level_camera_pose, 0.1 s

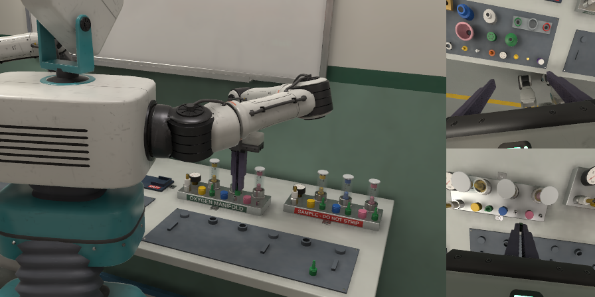R 60 584 1306, 0 100 -1, 92 0 -39, 6. L -405 427 1228, 0 100 0, 100 0 -9, 128. Base. Camera 1435, 1 34 94, 100 -3 0
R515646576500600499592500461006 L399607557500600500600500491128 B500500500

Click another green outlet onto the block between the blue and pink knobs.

R514647583500600500592500461000
